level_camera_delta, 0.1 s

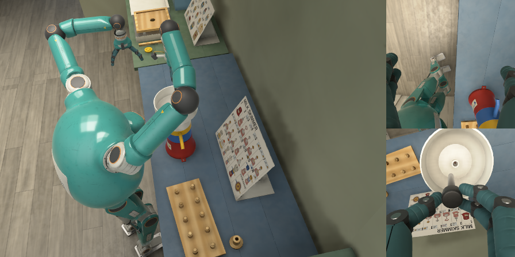R -115 958 1048, 0 100 -1, -4 1 100, 19, tips 0 -18 145, 12 19 147, -12 17 146. L -399 1150 1406, 0 100 0, 99 0 16, 126, tips 0 78 143, 12 -78 145, -12 -78 145. Base. Camera 1470, -3 78 63, 100 4 0

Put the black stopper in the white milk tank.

R494535514501500500485t500509497i500493498m500494498 L500500499500500500499t500500501i500501500m500501500 B500500500
